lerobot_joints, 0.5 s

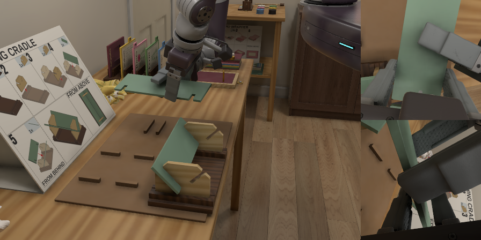R joints 33 40 73 62 -74 -73 92, 472 -211 149, 73 62 -27, 18 21 96, 30. L joints -39 62 -9 100 66 15 -56, 429 -176 159, 11 -39 -91, -54 -80 28, 71. Torso joints 808. Base. Camera 567 754 487, -14 -90 -41, -99 15 0
{"right_j1.pos": 32.8, "right_j2.pos": 40.1, "right_j3.pos": 72.9, "right_j4.pos": 62.1, "right_j5.pos": -74.4, "right_j6.pos": -72.7, "right_j7.pos": 92.4, "right_grip.pos": 32, "left_j1.pos": -38.9, "left_j2.pos": 62.3, "left_j3.pos": -8.7, "left_j4.pos": 100.2, "left_j5.pos": 66.1, "left_j6.pos": 14.8, "left_j7.pos": -55.5, "left_grip.pos": 76, "t1.pos": 807.9, "forward.pos": 0.0, "left.pos": 0.0, "turn_left.pos": 0.0}

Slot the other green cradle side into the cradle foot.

{"right_j1.pos": 32.7, "right_j2.pos": 40.2, "right_j3.pos": 72.9, "right_j4.pos": 62.1, "right_j5.pos": -74.2, "right_j6.pos": -72.7, "right_j7.pos": 92.4, "right_grip.pos": 0, "left_j1.pos": -38.9, "left_j2.pos": 62.3, "left_j3.pos": -8.7, "left_j4.pos": 100.2, "left_j5.pos": 66.2, "left_j6.pos": 14.9, "left_j7.pos": -55.7, "left_grip.pos": 65, "t1.pos": 807.9, "forward.pos": 0.1, "left.pos": 0.0, "turn_left.pos": 0.0}
